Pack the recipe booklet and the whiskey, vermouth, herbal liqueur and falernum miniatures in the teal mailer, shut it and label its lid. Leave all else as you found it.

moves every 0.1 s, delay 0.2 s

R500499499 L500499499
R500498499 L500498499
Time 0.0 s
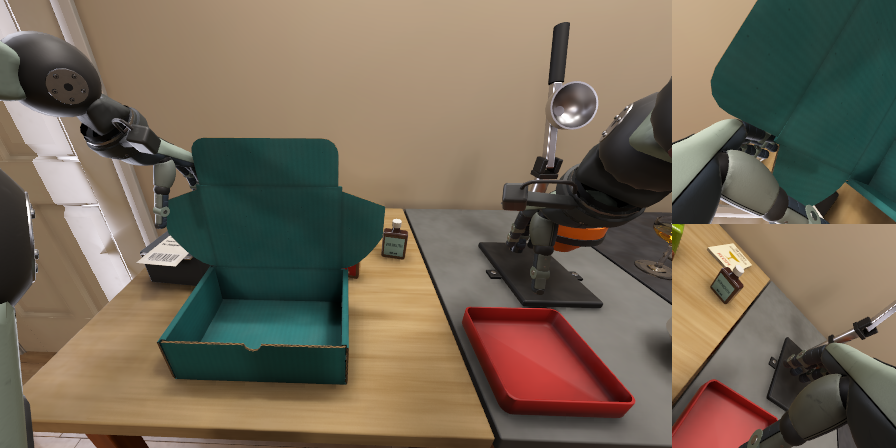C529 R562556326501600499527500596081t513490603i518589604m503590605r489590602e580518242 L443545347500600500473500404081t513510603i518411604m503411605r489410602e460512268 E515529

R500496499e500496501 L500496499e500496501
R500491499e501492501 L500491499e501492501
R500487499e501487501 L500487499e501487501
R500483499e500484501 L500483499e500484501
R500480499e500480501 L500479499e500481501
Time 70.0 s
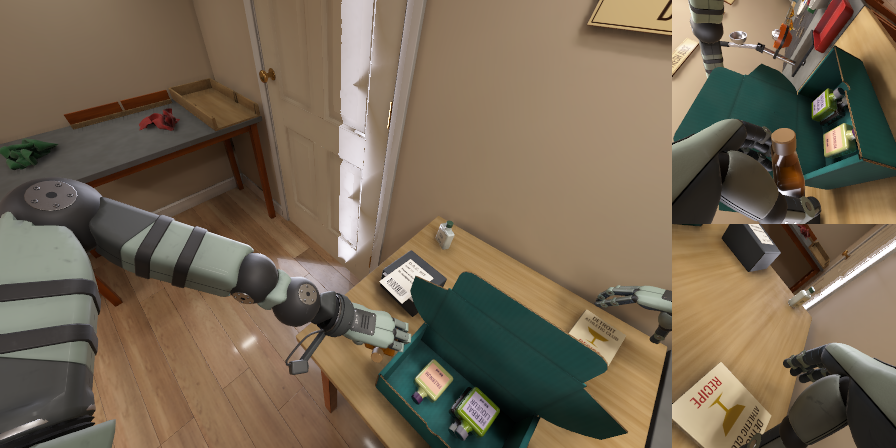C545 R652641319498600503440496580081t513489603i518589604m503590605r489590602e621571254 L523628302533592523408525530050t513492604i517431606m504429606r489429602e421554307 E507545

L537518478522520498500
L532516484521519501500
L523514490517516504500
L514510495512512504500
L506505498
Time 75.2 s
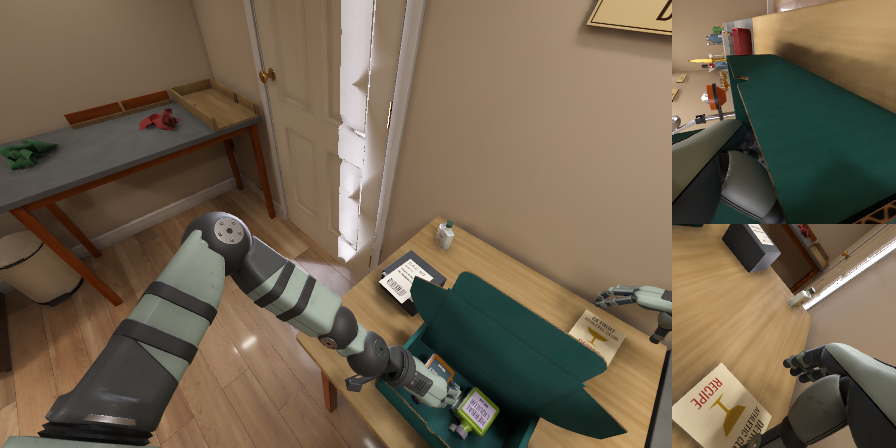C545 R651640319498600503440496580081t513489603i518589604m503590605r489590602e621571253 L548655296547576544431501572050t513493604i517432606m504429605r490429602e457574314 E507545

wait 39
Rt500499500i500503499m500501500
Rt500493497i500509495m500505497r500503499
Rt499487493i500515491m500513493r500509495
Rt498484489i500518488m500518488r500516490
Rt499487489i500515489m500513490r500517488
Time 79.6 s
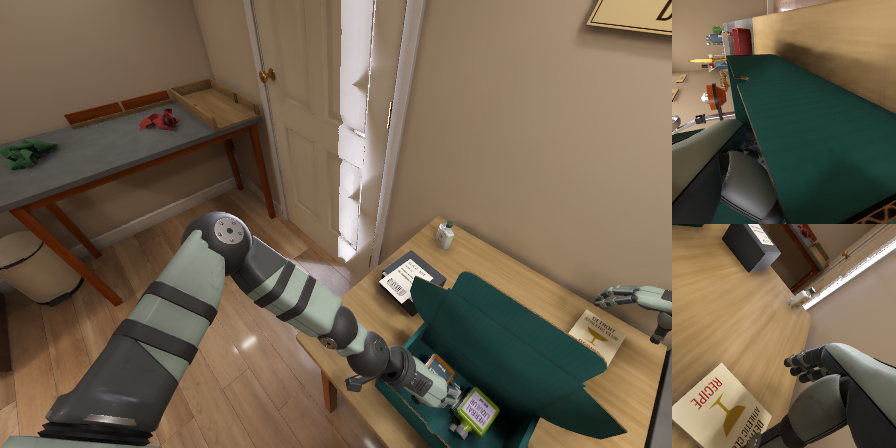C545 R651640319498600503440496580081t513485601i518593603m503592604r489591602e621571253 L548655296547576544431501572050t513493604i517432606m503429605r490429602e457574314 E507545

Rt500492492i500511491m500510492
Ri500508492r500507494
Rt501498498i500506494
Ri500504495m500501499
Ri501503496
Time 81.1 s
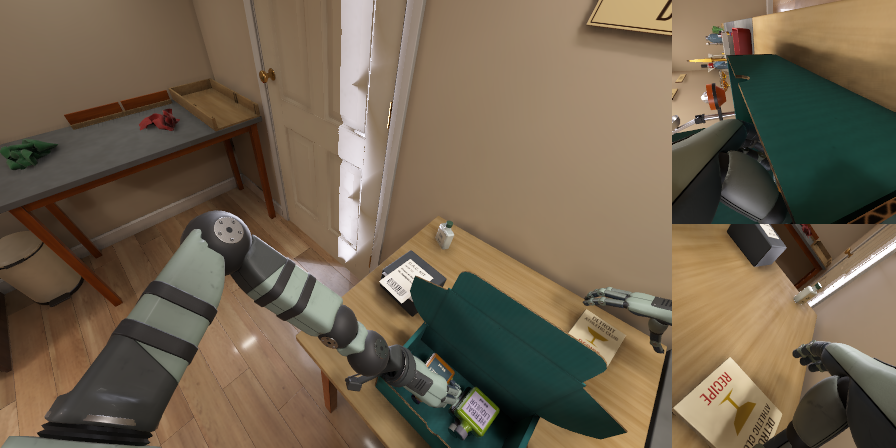C545 R651648319498600503440496580081t512473593i518603596m503605596r489606592e621574254 L548655296547577544431500572053t513495604i517430606m503428605r489428602e457573314 E507545

R498522498t500503502m500495504r500495504 L496479497t500506500i500492500m500493500r500494500
R498519499t500504503i500494504m500494504r500495503 L496473495t499509500i500490500m500489500r500491500e493480499
R499515499t500504502i500494503m500494503r500494503 L494470494t499510500i500489500m500489500r500490500
R499512499t500504502i500493503m500494503r500494503 L493471494t500510500i500492500m500490500r500491500
R498506499t500505503i500493503m500494503r500495503 L495480496t500507499i500492499m500493500r500491500
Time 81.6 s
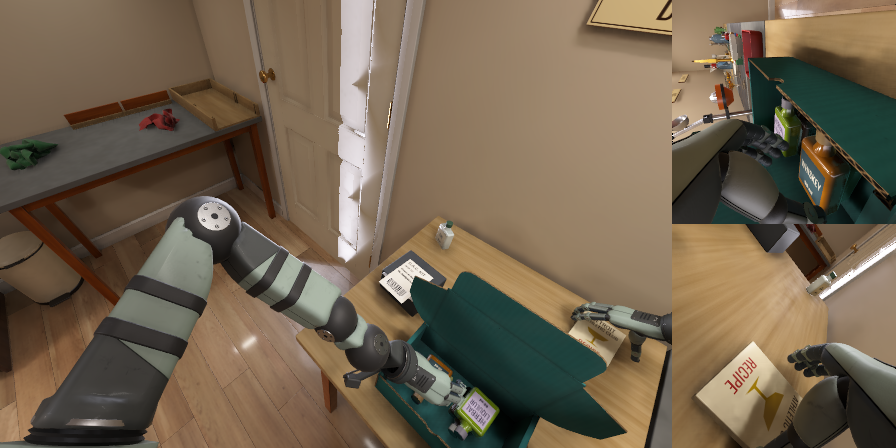C545 R651661319498600503440496580081t512478597i518594602m503596602r489597598e620584256 L546644294547577544431500572073t513503604i517419606m503417606r489419602e454564313 E507545

Rt500504502m500495502r500496502 L497492497
Rt500504502m500495501r500496502
R499499499t500505502i500502499m500495500r500495501
Rt500504503
Rt500504503m500494501r500495500
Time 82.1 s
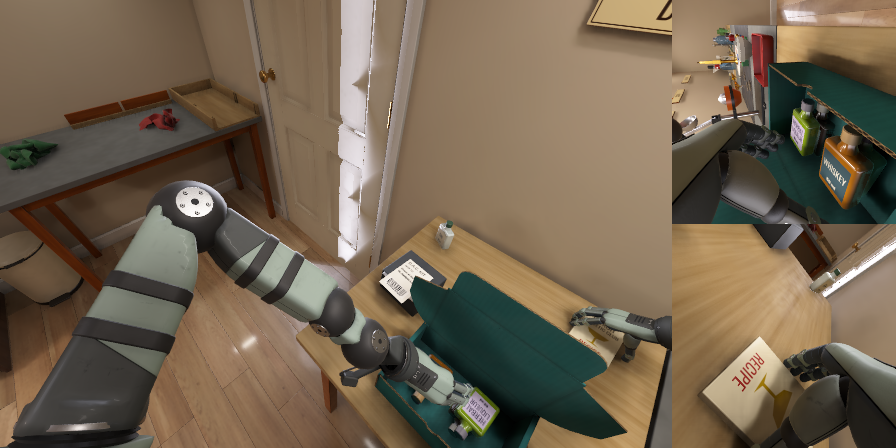C545 R651663319498600503440496580081t512484600i518588604m503589605r489591602e620585257 L545639293547577544431500572081t513510603i518411604m503410606r489410602e453560313 E507545

Rt500504502m500499500r500494500
Rt500506502r500494500
Rt500506502m500501500r500494500
R498498498i500498501m500498501r500499501
Rt500508502i500496501m500496500
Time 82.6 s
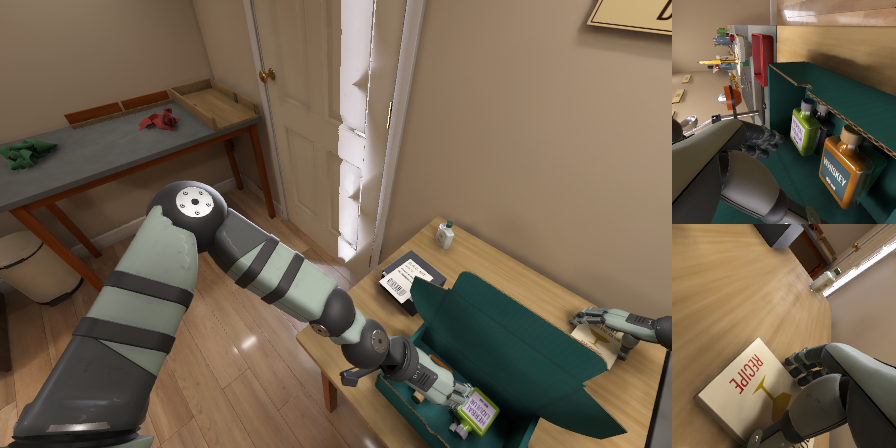C545 R651663319498600503440496580081t512489603i518591603m503586605r489583602e619585257 L545639293547577544431500572081t513510603i518411604m503410606r489410602e453560313 E507545

Rm500496500 L498500500
Rt500507502i500497501m500495500r500498500
Rt500509502i500495502m500492500
L499499499
Rt499510502r501498500
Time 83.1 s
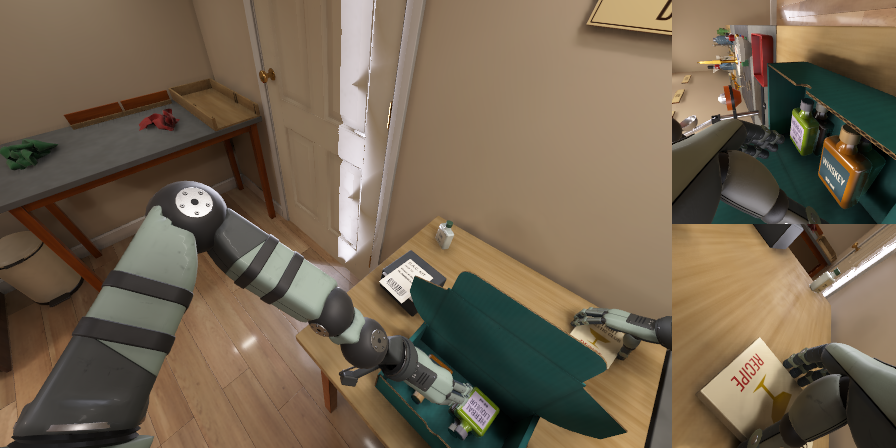C545 R651663319498600503440496580081t513491604i518587605m503585605r489583602e620585257 L545639294547577544431500572081t513510603i518411604m503410606r489410602e453560313 E507545

Rt499511502r501497500
Rm500492501
hold
hold
hold
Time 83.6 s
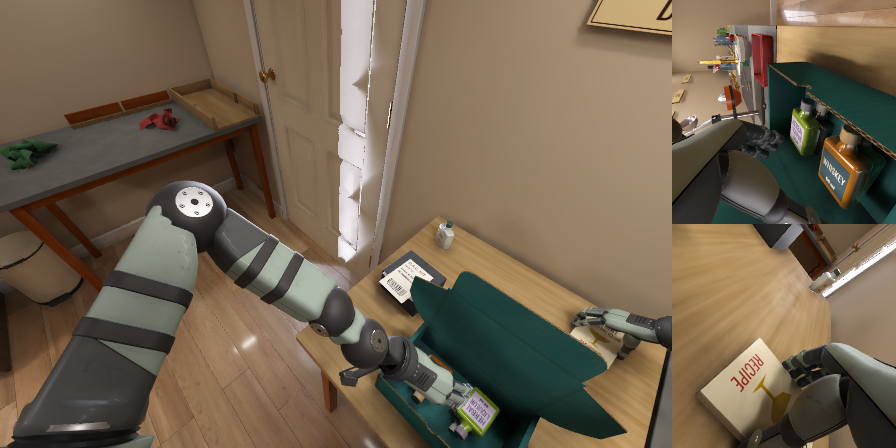C545 R651663319498600503440496580081t513492604i518586605m503585605r490582602e620585257 L545639294547577544431500572081t513510603i518411604m503410606r489410602e453560313 E507545

Rm501492500r500497501
hold
hold
Rr500499500
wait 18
Ri500498501r499498500
hold
hold
hold
hold
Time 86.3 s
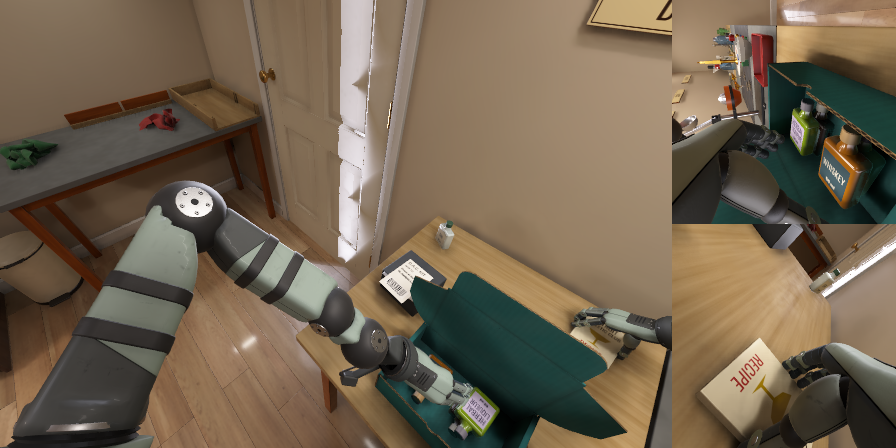C545 R651663319498600504440496580081t513492604i518586605m503585605r489581602e620585257 L545639294547577544431500572081t513510603i518411604m503410606r489410602e453560313 E507545

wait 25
R498495499 L499489499
R498490499r500498501 L499478499
R498483499 L499472499
R498477499t500509502i500497501r501498500 L499474499
R497468500500502500500 L499483499
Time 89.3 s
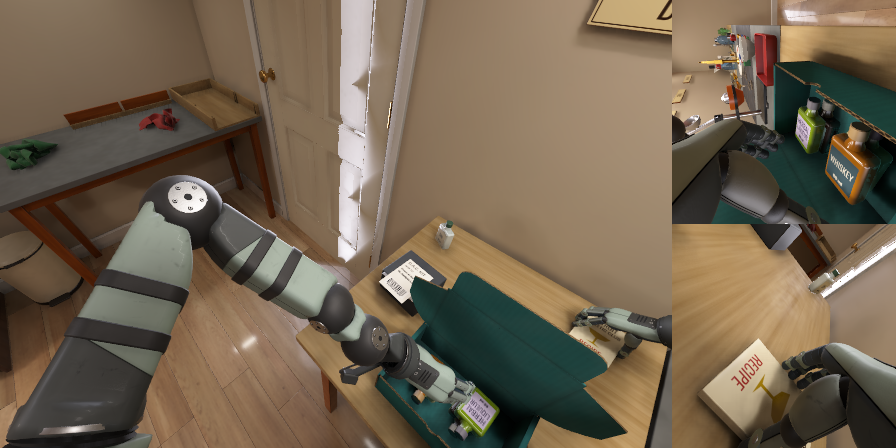C545 R651661319498600503440496580076t512495604i518585606m504583605r489579602e620582255 L545633293547576544431500572081t513510603i518411604m503410606r489410602e451554311 E507545

R494463502500506500500
R484463510500511499500
R472466519501514499500e507486478
R463472525502513498500e505495482
R461480527502511498500
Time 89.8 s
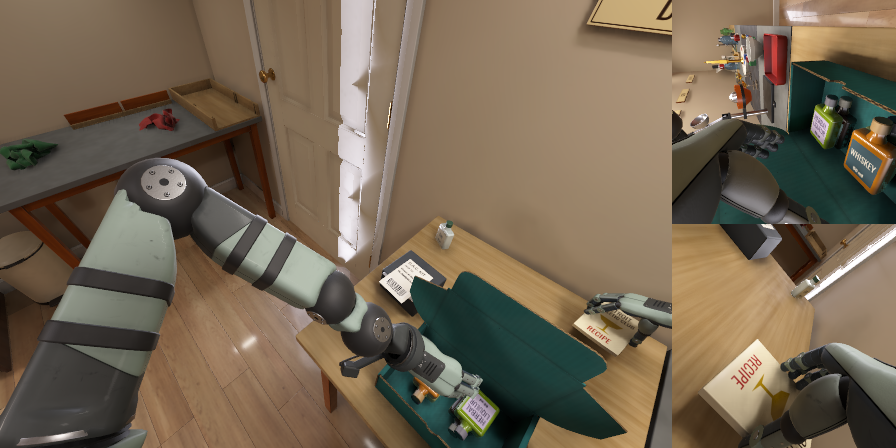C545 R647645322499600504449496586075t513496605i518583606m504583605r490578602e623571247 L545628294547577544431500572081t513510603i518411604m503410606r489410602e451550310 E507545

R465487525502509499500
R471491519502507499500
R483495510
R493497503501501500500
hold
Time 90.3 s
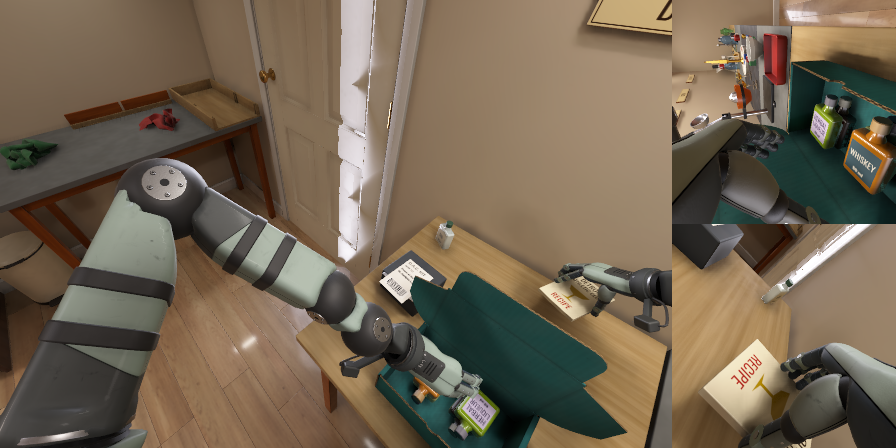C545 R631638333502600506464495593075t513496605i518583606m504584605r490578602e624571244 L545628294547577544431500572081t513510603i518411604m503410606r489410602e451550310 E507545

hold
Rt499507501m500492500
hold
R499499499
R499500499
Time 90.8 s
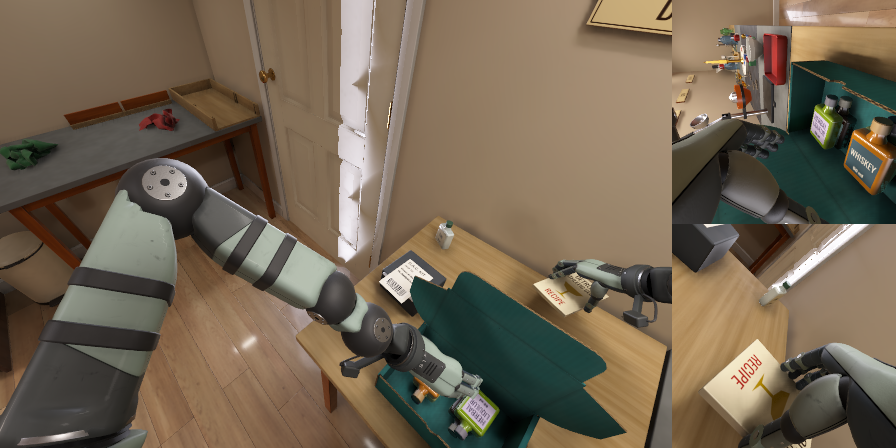C545 R630637335502600507464494593075t513496605i518583606m503583605r490578602e624571244 L545628293547577544431500572081t513510603i518411604m503410606r489410602e451550310 E507545

L499499499
hold
hold
hold
hold
hold
